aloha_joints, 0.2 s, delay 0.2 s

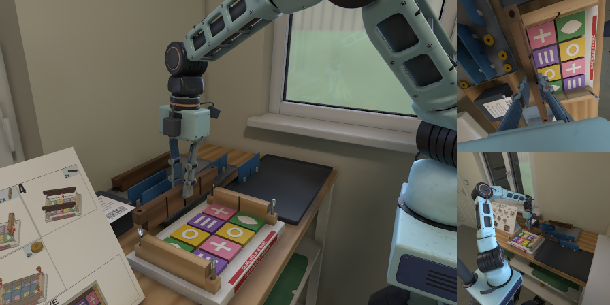R joints -50 42 -52 95 42 61 76, 537 144 908, 2 7 -100, -100 3 -2, 20. Torso joints 302. Base. Camera 128 668 1237, 45 -82 -35, -87 -49 2
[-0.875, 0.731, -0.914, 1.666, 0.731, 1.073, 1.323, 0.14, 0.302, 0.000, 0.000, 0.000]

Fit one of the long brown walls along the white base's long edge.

[-0.858, 0.741, -0.896, 1.671, 0.749, 1.063, 1.308, 0.08, 0.302, 0.000, 0.000, 0.000]
